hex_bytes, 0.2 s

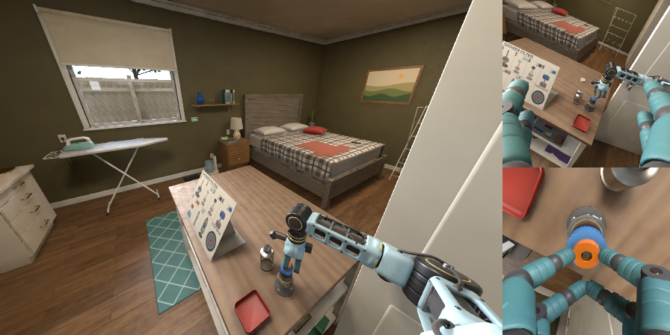R 150 577 407, 0 100 0, 41 0 91, 21, tips 19 -18 130, 19 19 131, -19 5 126, -19 -6 126. L -305 137 124, 61 27 75, 79 -28 -55, 112, tips 19 66 131, 19 -66 131, -19 -66 131, -19 66 131. Base. Camera 1517, 0 42 91, 100 0 0

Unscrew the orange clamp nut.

8198647FC80B7F5283F288017DF81C8008328328008358288007C9827800800800800800800000800800800800800800800800800800800800800800800
